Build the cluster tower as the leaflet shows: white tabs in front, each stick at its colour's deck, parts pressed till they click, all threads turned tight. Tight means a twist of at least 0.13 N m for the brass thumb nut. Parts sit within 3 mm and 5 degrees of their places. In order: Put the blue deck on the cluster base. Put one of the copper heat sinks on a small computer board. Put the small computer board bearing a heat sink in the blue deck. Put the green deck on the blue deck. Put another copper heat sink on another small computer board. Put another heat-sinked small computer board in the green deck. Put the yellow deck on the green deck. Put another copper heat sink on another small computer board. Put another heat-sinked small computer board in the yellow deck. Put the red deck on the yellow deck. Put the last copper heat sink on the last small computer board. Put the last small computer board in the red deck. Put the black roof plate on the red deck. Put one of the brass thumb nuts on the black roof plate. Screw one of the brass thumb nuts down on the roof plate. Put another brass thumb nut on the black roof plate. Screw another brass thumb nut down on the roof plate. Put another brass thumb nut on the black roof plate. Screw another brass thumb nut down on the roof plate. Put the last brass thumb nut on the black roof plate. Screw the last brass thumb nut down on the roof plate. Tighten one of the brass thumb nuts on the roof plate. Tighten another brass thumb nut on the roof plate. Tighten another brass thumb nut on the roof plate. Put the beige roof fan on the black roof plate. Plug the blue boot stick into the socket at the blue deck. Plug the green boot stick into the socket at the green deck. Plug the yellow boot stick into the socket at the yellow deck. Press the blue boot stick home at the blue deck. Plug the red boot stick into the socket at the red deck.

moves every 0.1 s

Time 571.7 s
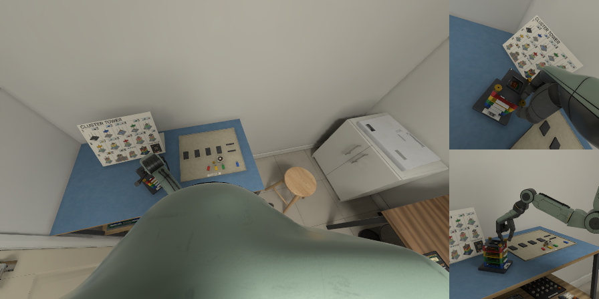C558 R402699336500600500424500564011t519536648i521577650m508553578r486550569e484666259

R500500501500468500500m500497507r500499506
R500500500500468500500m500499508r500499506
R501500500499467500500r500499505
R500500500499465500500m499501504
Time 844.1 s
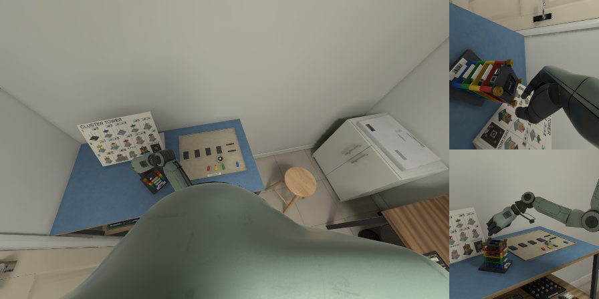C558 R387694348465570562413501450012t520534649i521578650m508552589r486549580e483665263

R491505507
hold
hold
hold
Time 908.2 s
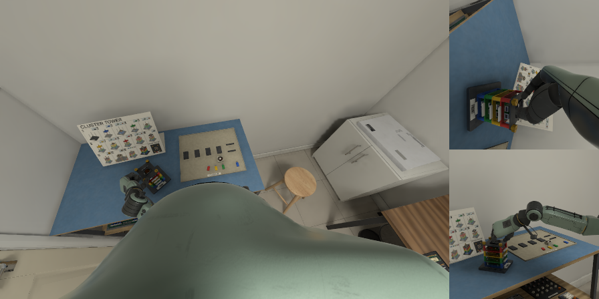C558 R389695322509570571401500513012t519534649i521578650m508552590r487548580e492668247

R501509500501499500500
R501511500
R501509501500499500500
R500505501
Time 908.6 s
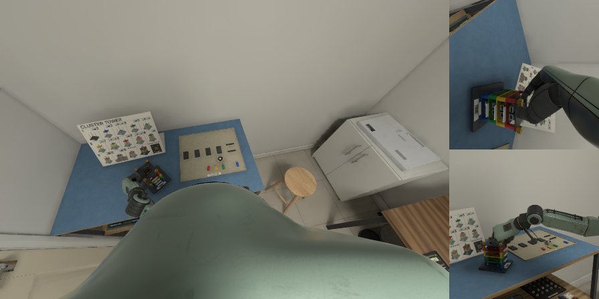C558 R390700322509569572401500512012t519534649i521578650m508552590r487548580e493668247

R500502500
hold
Rt501502500
Rt500505500i500497500
Rt500505500
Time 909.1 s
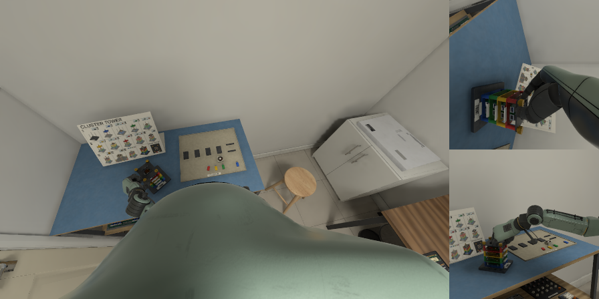C558 R390700322509569572401500512010t519536649i521577650m508552590r487548580e493668247

Rt500505500i500497500
Rt500504500i500496500
Rt500499500
Rt500499500i500499501
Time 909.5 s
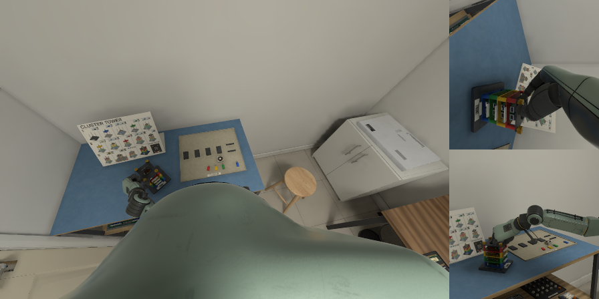C558 R390700322509569572401500512005t519539649i521574650m508552590r487548580e493668247

Rt501512496i501491497m500500498r500501499
Rt502523492i503480492m500499496r500500497
Rt503531488i505473488r500500496
Rm500500496
R499500500500506500500m500500496r500500497
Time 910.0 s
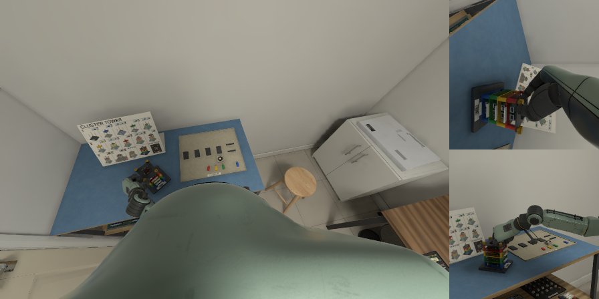C558 R390700322508569572401500512001t519541648i521571649m508552585r487548576e493668246

R498500501500513500500m500500496r500500497
R497500501500516499500m500500496r500500497
R497500501500517499500t504529488m500500496r500501497
R497500501500517500500m500500496r500501497
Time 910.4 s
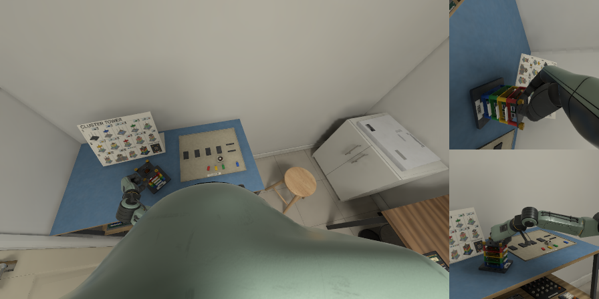C558 R389700322522569569405500530002t519541648i522571649m508552581r487548572e486667249

R498500502500516500500
R498500502500516499500m500501498r500501497
R498500502500517499500
R498500502500516500500
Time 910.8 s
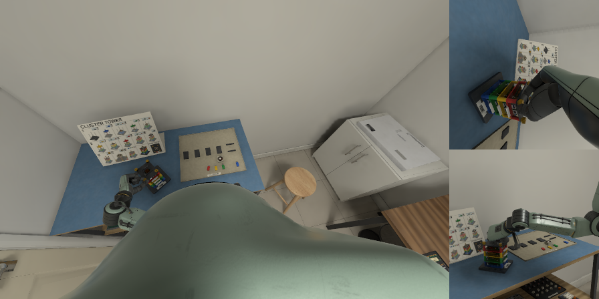C558 R389700322540569560417500556002t519541648i522571649m508553577r486550568e476665251

R498500502500514500500m500501499r500502499
R500500502500509500500
hold
R501500501
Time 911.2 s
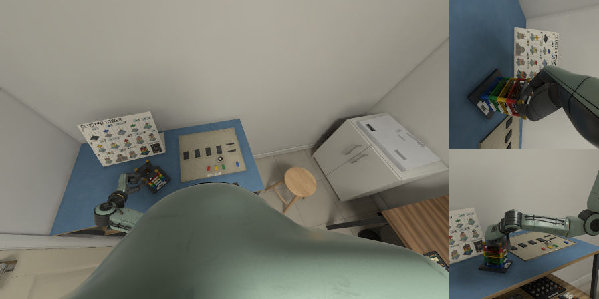C558 R389700322548569554425499567002t519541648i522571649m508554576r486552567e470664252

Rt505530488i504476490
Rt504523492i503481493
Rt501508498i501493498
R501500501t499500500i499500500
Rt500499500i500501500
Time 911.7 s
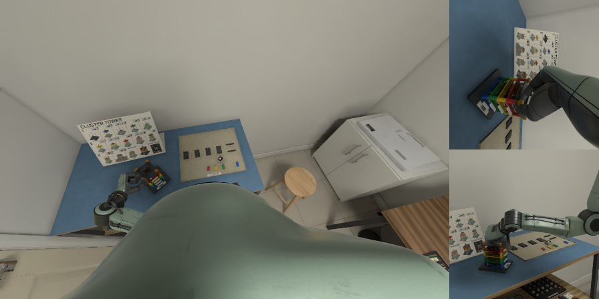C558 R389700322548569554425499566004t519540649i522572649m508554576r486552567e470664252

hold
Rt500500499i500500499
Rt500498499i499502499
Rt500497500i499503500
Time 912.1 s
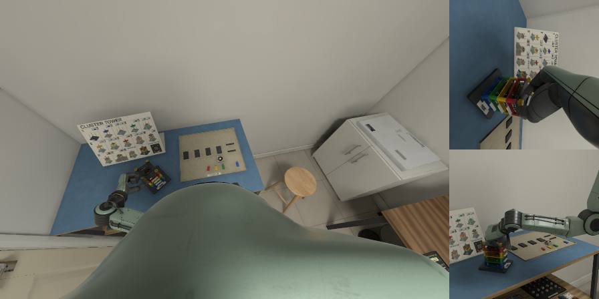C558 R389700322548569554425499566008t519537648i521574649m508554576r486552567e469664252

hold
Rt500497500i500502501m500499503r500498503
Rm500497505r500497507
Rm500499509r500497508
Rt501500500m500501506r500499507
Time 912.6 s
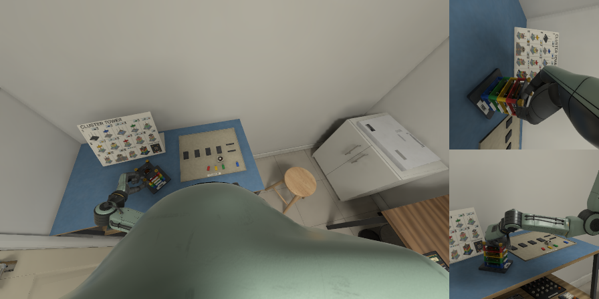C558 R389700322548569554425499566011t519534648i521577650m508551582r487549574e469664252

Ri499500500m500500504r500500505
Rm500500503
R500501500r500500502
Rm499500503
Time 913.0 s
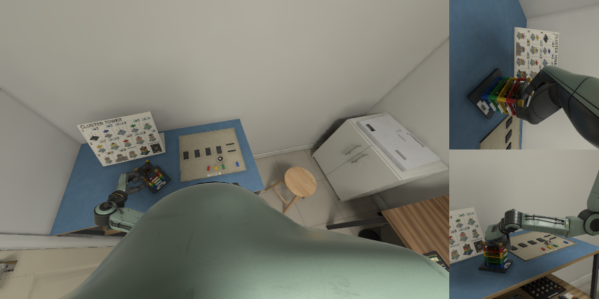C558 R389700322548569554425499566011t520534648i521577650m508552587r487549579e469664252

Rm499500503
hold
Ri500501500
hold
R500500500499497499500
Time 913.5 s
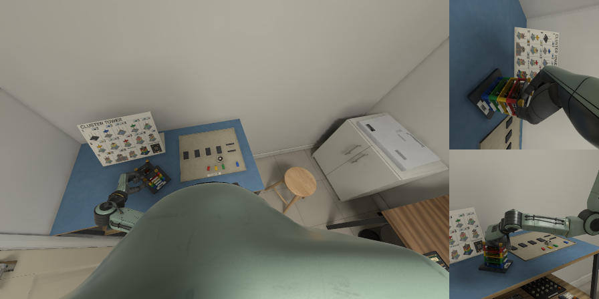C558 R389700322547569554425500566012t520534648i521578650m508552590r487549579e469664252

R501500500499491499500
R502500499499486500500
R503500499499484500500
R503500499500484500500
